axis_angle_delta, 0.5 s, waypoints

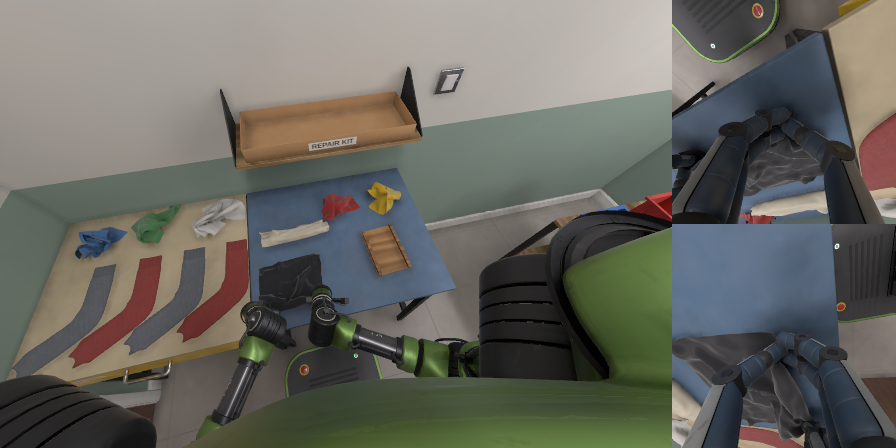R 320 -12 806, 21 5 -98, -96 19 -19, 0, tips 0 -7 145, 12 2 146, -12 4 147. L 321 164 806, 21 -10 -97, 55 83 3, 0, tips 0 6 145, 12 -3 146, -12 -4 147. Base. Camera 98 -16 1669, 51 -12 -85, -23 -97 0

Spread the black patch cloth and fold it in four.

right position: 0.0 0.0 -0.2; rotation: -0.28 0.96 0.01 2.7; thumb: 0.0 2.7 -1.7; index: 0.0 -2.1 -1.2; middle: 0.0 -2.3 -1.3
left position: -0.7 -0.1 0.0; rotation: -0.02 0.47 0.88 6.8; thumb: 0.0 -2.7 -1.7; index: 0.0 2.0 -1.2; middle: 0.0 2.3 -1.3
base: 0.0 0.0 0.0
